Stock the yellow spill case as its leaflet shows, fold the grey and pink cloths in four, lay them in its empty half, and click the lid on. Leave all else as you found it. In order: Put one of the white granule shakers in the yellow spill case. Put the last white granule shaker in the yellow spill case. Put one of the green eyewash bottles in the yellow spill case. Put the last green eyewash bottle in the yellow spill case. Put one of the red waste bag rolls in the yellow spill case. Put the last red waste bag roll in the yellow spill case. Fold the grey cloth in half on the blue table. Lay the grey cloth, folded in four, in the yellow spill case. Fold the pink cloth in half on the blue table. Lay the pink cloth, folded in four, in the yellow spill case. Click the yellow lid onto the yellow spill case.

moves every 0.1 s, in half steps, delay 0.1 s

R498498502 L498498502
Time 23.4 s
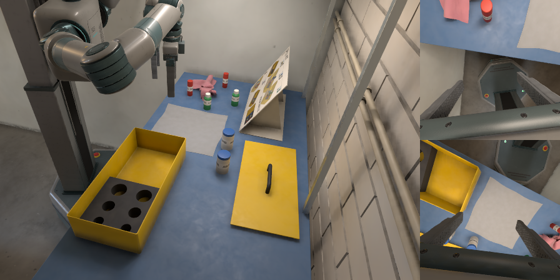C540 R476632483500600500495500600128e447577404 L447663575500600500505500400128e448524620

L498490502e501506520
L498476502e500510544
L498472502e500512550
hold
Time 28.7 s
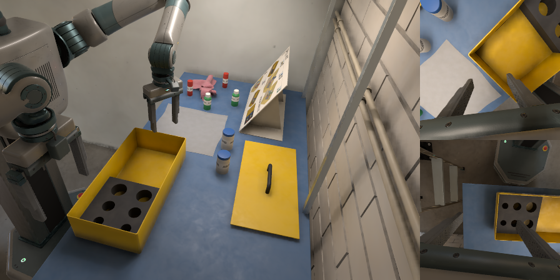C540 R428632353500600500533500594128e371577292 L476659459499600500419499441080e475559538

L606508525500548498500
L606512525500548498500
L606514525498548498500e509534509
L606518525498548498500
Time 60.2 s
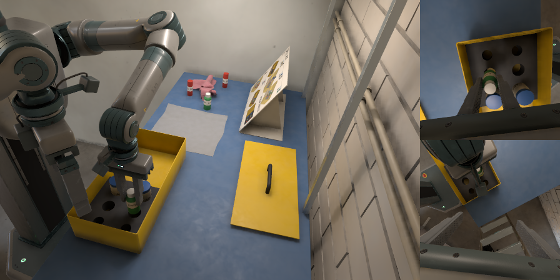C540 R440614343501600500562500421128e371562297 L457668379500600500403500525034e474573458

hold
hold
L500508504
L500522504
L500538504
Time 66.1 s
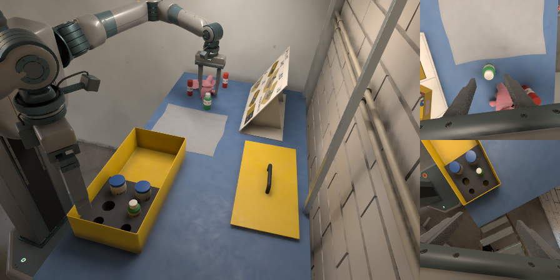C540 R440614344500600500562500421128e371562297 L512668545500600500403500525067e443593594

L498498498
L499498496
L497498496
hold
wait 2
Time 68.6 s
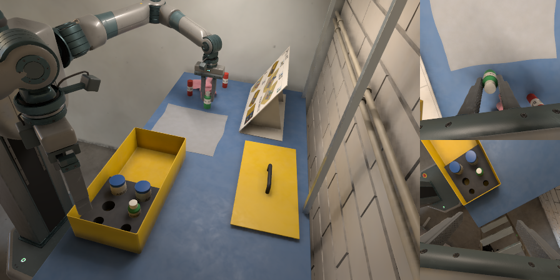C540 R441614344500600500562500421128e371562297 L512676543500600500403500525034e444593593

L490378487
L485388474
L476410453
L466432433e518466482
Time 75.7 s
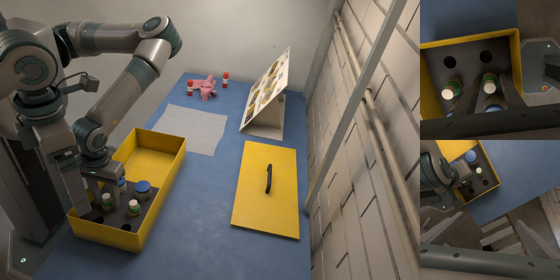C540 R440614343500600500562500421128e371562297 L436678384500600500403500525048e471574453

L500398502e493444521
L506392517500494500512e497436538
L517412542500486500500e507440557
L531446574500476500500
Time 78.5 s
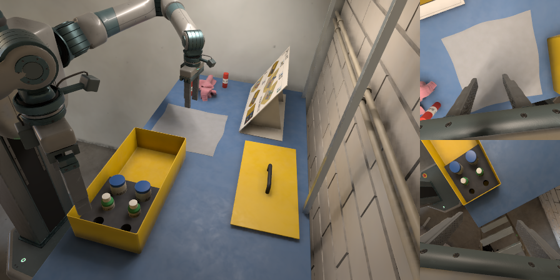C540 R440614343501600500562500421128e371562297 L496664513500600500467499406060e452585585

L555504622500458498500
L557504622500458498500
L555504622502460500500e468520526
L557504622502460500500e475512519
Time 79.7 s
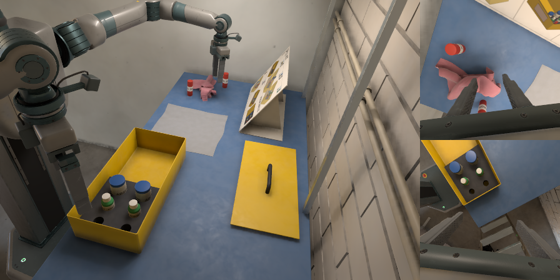C540 R440614344501600500562500421128e371562297 L526668578499600499540499408060e442593594

L557502620502460498500
L553500605502464498500
L544500586502470498500
L529498556502480498500
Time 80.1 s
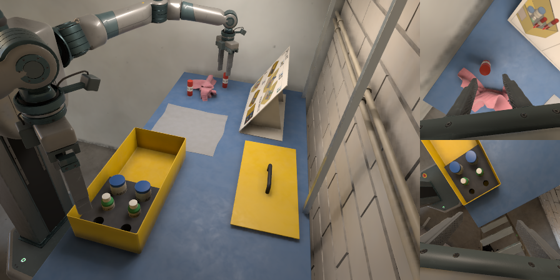C540 R441614344501600500562500421128e371562297 L534669598499600499559500419060e450593588

L517496528
hold
hold
L498496498502500498500
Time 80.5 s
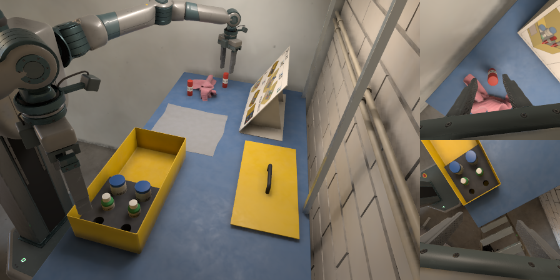C540 R440614344500600500562500421128e371562297 L537668602500600499563500422060e453594585

hold
hold
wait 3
L497496496
hold
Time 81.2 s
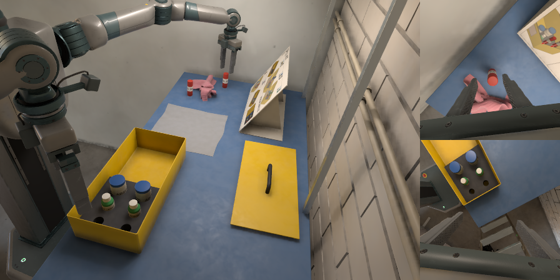C540 R440614344500600500562500421128e371562297 L537668601500600500563500422060e453593586

L497496496
hold
hold
hold
L497516496
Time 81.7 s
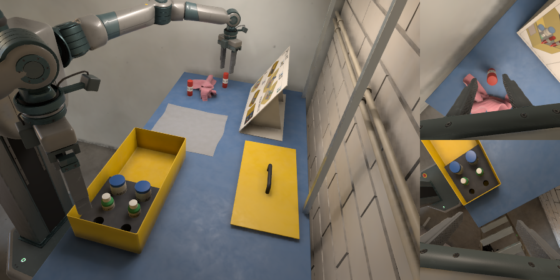C540 R440614344500600500562500421128e371562297 L537668601500600500563500422060e453593586

L497536494
L495556491
L497562490
L497552492
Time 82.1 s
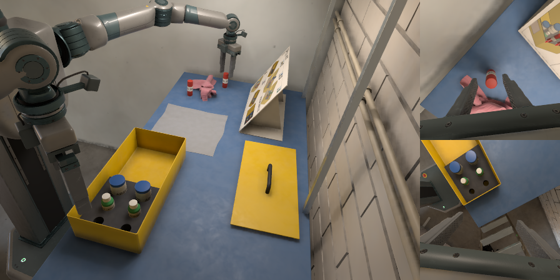C540 R440614344500600500562500421128e371562297 L536677600500600500563500422060e453597586

L497534494
L496514498
hold
hold
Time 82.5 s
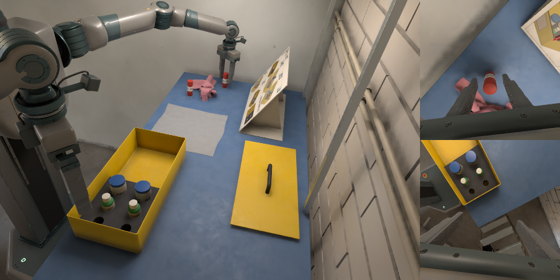C540 R440614344500600500562500421128e371562297 L536682599500600500563500422060e453598586

L498496498500500500462
hold
hold
hold
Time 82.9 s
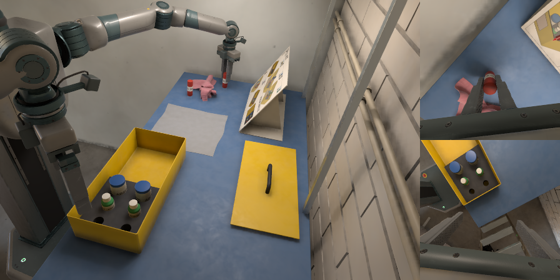C540 R440614344500600500562500421128e371562297 L536682599500600500563500422027e454598585

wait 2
L498472500
L498444500
L496408498e494466501
L495384495e496458500
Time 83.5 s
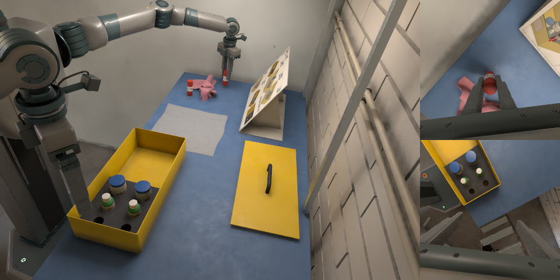C540 R441614344500600500562500421128e371562297 L537674599500600500563500422027e453596586

L492378485500504500500e496454500
L485388472500508500500
L478412449500516500500
L473432430500522500500
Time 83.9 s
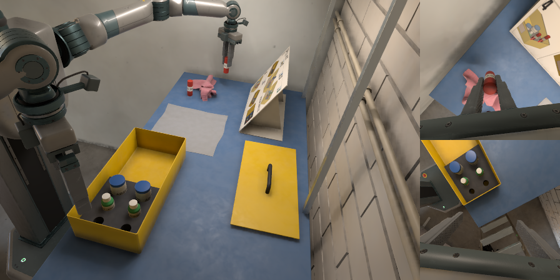C540 R440614344500600500562500421128e371562297 L535655595501600500559500419027e449589588

L463456407500528502500
L457474390500534502500
L453486377500538502500e482496512
L450494371498540500500
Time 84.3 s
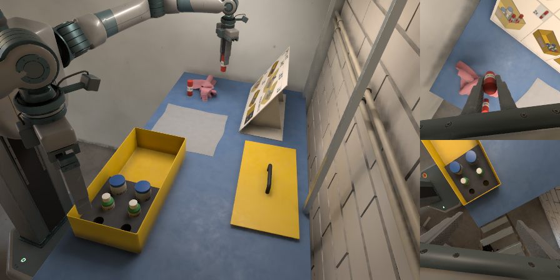C540 R440614344500600500562500421128e371562297 L529649578500600501543501410027e445589592

L450496369498540502500
L448498366498540502500
L450498367498540502500
L448498366498540502500e518484484
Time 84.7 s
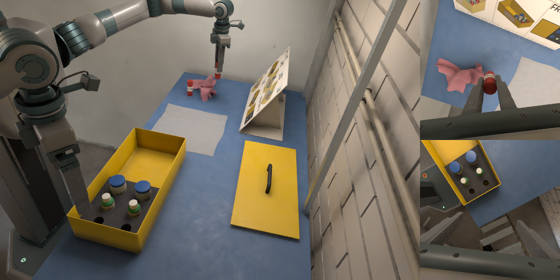C540 R440614344500600500562500421128e371562297 L521649555501600501520501402027e444588592

L450498367498540502500e525478477
L450498367498540502500e532474470
L450498367498540502500
L450498367498540502500
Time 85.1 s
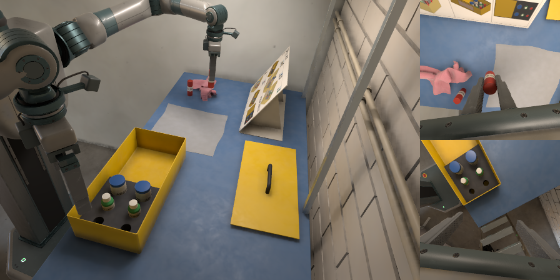C540 R440614344500600500562500421128e371562297 L513649532500600501496501400027e449584588

L448498366498540502500
L448498368498540500500e549470446
L448498368498540500500e552466438
L450498369498540500500e555466430
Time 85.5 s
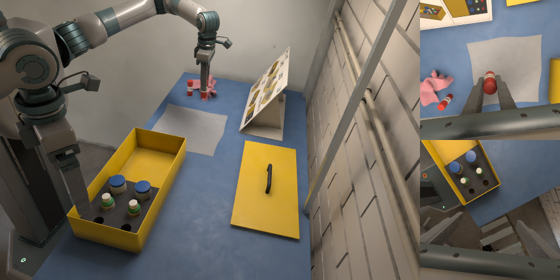C540 R440614344500600500562500421128e371562297 L505649509501600501472501404027e457579579

L450498367498540502500e558468421
L450498369498540502500
L450498369500540502500
L450498369500540500500
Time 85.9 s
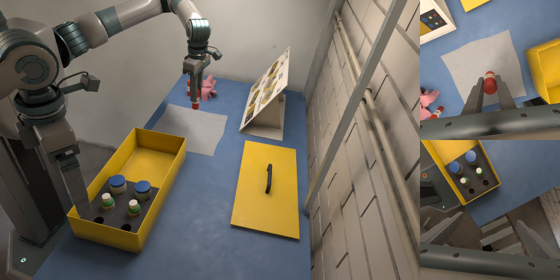C540 R440614343500600500562500421128e371562297 L496649486500600500450500414027e467574565

L450498369498540500500e554472392
L450498371498540500500e550474389
L450496371498540500500e545476385
L450496371498540500500e542482378
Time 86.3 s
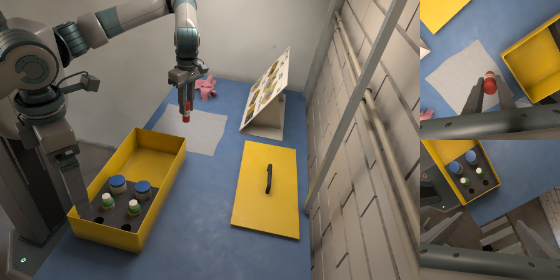C540 R440614343500600500562500421128e371562297 L488649463501600501430501428027e476569546

L450498371498540502500e536486372
L452498371498540502500
L452498371498540500500
L451498373498540500500
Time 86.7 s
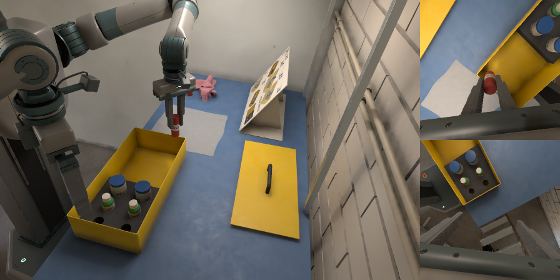C540 R440614343500600500562500421128e371562297 L480649440500600500415500448027e482567524

L451498373498540500500e511498364
L451496373498540500500
L449498373498540500500
L449498373498540500500
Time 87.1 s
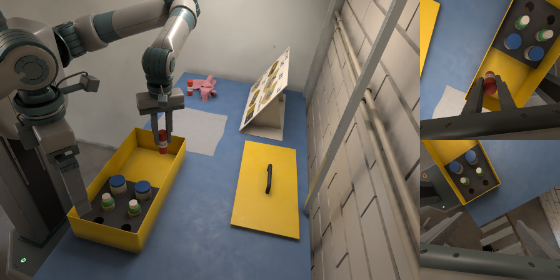C540 R440614343500600500562500421128e370562297 L472648417500600500405500470027e483566500

L451498373498540500500e485512365
L451498373498540500500e477512366
L451496373498540500500e470514369
L451496373498540500500e464518372
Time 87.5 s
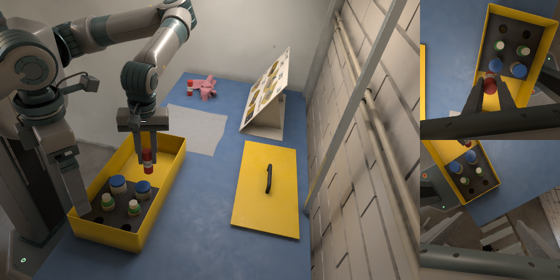C540 R440614343500600500562500421128e371562297 L464648394500600501400500494027e480568477

L451496373498540500500e457522374
L453500377498538498500e451526375
L457516392498532498500e455534394
L466534415498526498500e462538415
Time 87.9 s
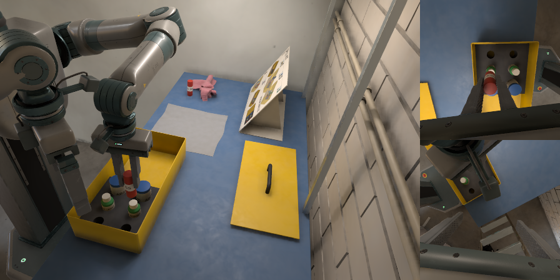C540 R440614343500600500562500421128e371562297 L456649372500600501401500517027e472572455

L478560447498518500500e479548443
L489580474e494554467
L497584494
L498574500
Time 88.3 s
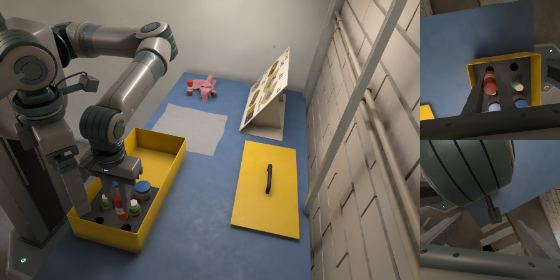C540 R440614343501600500562500421128e371562297 L454661365500600501403500525027e470580447

L500546502
hold
hold
hold
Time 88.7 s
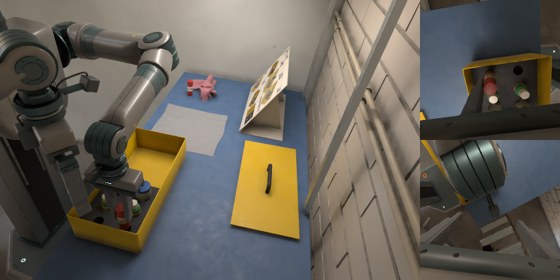C540 R440614343501600500562500421128e371562297 L454667365500600500403500525027e470584447

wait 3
L500498504
L499498506
hold
L499498506
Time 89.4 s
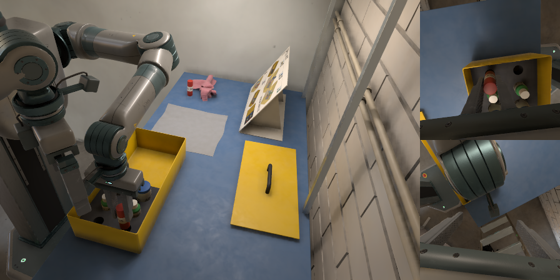C540 R440614343501600500562500421128e371562297 L454667365500600500403500525027e470584447

hold
hold
hold
L498510502
L498522502
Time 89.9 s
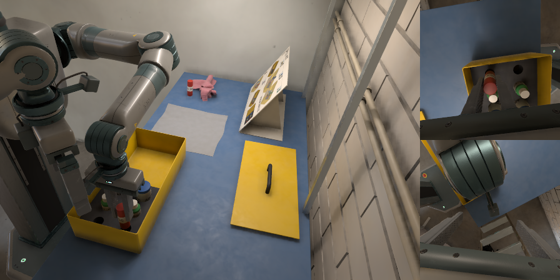C540 R440614343501600500562500421128e371562297 L454668365500600500403500525027e471584447

L498538502
L500548502
L500554502e499532492
L498552504
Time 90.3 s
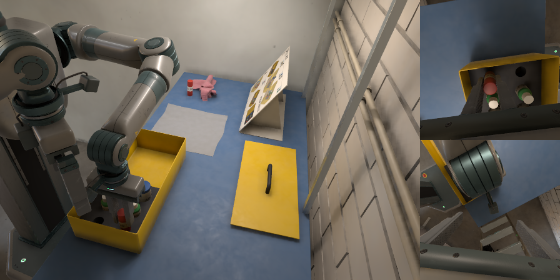C540 R440614343501600500562500421128e371562297 L454676365500600500403500525027e471589446

L498534502
L498518502
hold
hold
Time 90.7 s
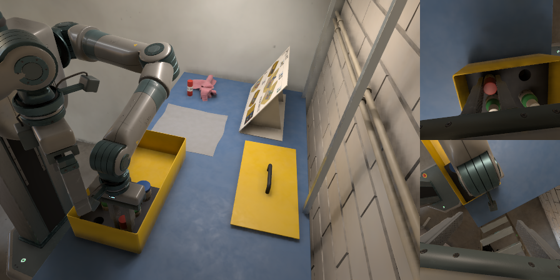C540 R440614343501600500562500421128e371562297 L454681365500600500403500525027e471591446

hold
L500498504500500500513
hold
hold
hold
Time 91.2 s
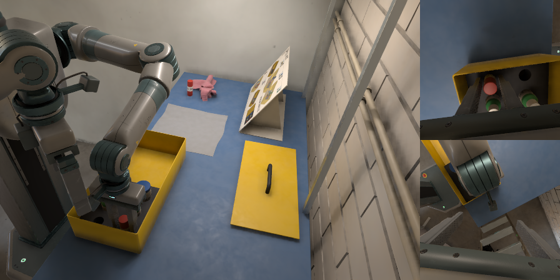C540 R440614343500600500562500421128e371562297 L454681365500600500403500525040e471592446

L498484502
L498460502
L500426502
L500394504e495438509
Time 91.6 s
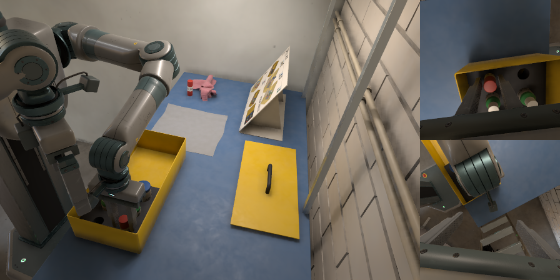C540 R440614343500600500562500421128e371562297 L454675365500600500403500525040e471588447

L501390522500500500520
L507414553
L515450589
L521480618
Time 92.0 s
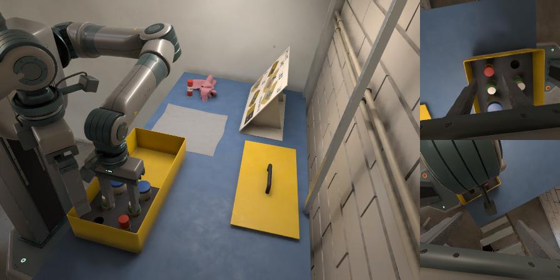C540 R440614343501600500562500421128e371562297 L455660372500600500403500525060e474578455

L524496632e550484615
L523502640e547488623
L522504642e541490626
L522506642e534494627
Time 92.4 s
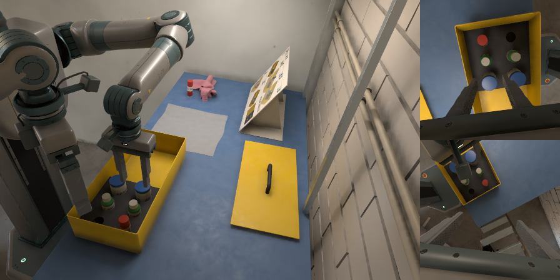C540 R440614343501600500562500421128e371562297 L459660396500600500403501525060e482575476

L522506642
L522506642
L524506642
L524506642e507508638
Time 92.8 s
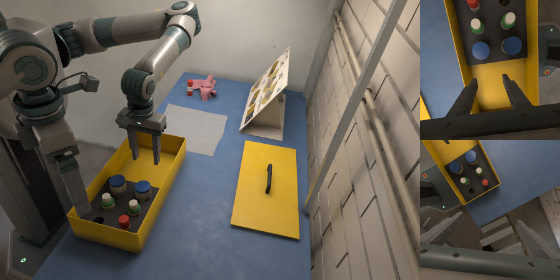C540 R440614343501600500562500421128e370562297 L463661420500600500403500525060e486575500

L524506642e498506641
L523506640e490508644
L523506640e482514645
L523506640e473518650
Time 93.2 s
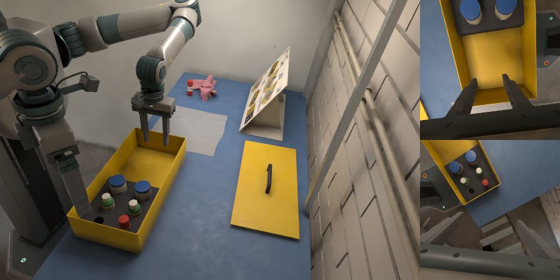C540 R440614343501600500562500421128e370562297 L467662444500600500403500525060e484576526

L523506640e463520649
L522506642e453522647
L523506640e444526644
L523504640e434528641
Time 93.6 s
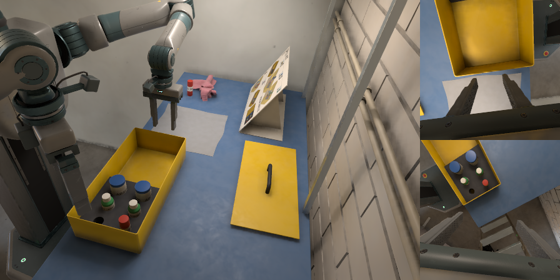C540 R440614343501600500562500421128e370562297 L472663469500600499403500525060e476580552

L523506640e424532638
L523504638e417534629
L523506640e410538620
L523506640e403542615
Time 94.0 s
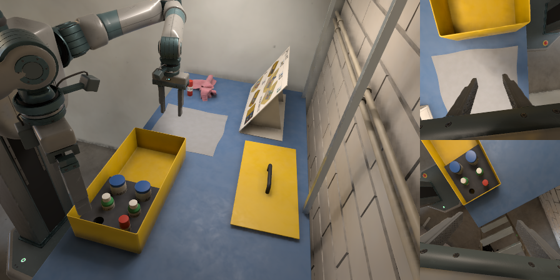C540 R440614343500600500562500421128e370562297 L476664493500600499403500525060e461586576

L523506640e398542606
L523504638
L523504638
L523506638
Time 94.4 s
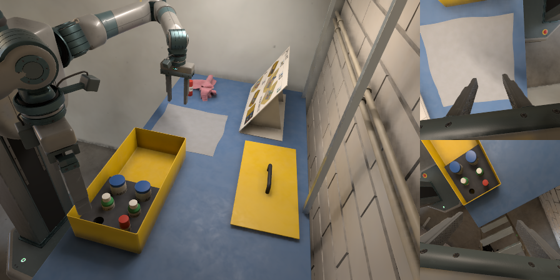C540 R440614344501600500562500421128e371562297 L480666517500600499403500525060e442594594

L523506638
L523506638
L523504638
L525504638
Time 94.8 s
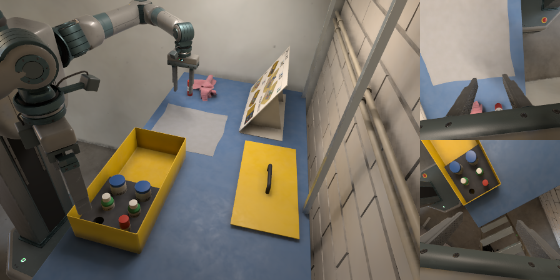C540 R440614344501600500562500421128e371562297 L484667542500600499403500525060e425602604

L523504638
L525504638
L520504626e456522513
L518502601e471520508
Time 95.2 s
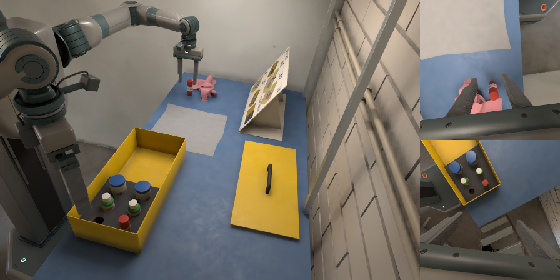C540 R440614344500600500562500421128e371562297 L488668566499600499403500525060e414606608

L512500568
L508498535
hold
hold
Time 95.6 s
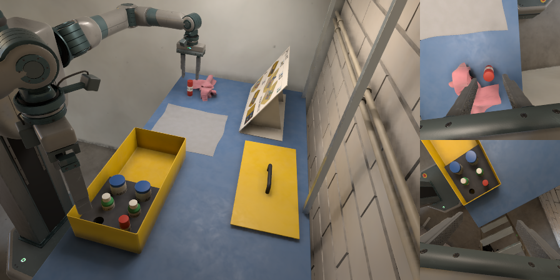C540 R440614344500600500562500421128e371562297 L490669575500600500403500525060e412608608

hold
hold
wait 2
L499496496
L497496494
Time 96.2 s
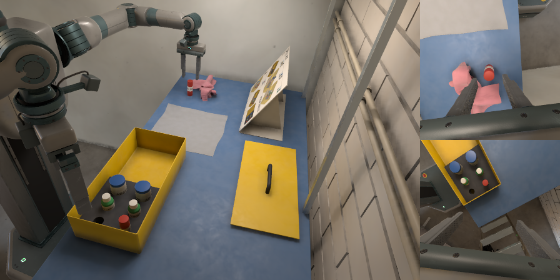C540 R440614344500600500562500421128e371562297 L490668575500600500403500525060e412608608

hold
hold
hold
L498516498
L499536496
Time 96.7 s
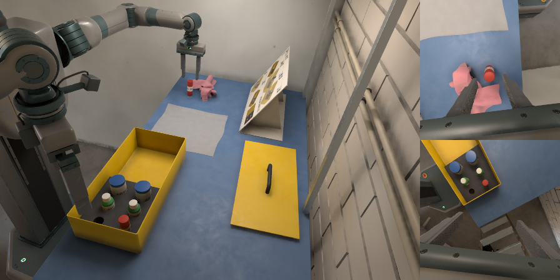C540 R440614344500600500562500421128e371562297 L490668574500600500403500525060e412608608

L497556494
L497564492
L497554492
L497534494
